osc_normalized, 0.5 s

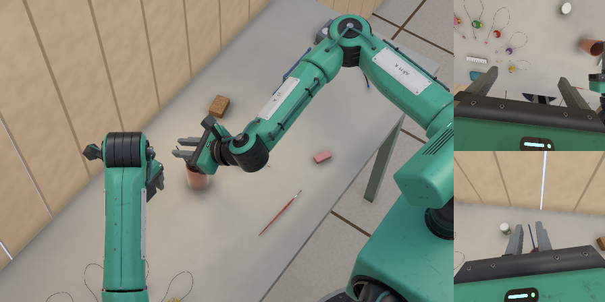R 663 59 173, 85 17 -50, 25 -96 10, 23. L 588 270 286, 0 0 -100, 0 -100 0, 110. Camera 21 676 1533, 34 -42 -84, -79 -61 -2

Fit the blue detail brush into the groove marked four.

[0.034, 0.010, -0.024, -0.002, 0.003, -0.002, 0.73, 0.000, 0.000, 0.000, 0.000, 0.000, 0.000, -1.00]
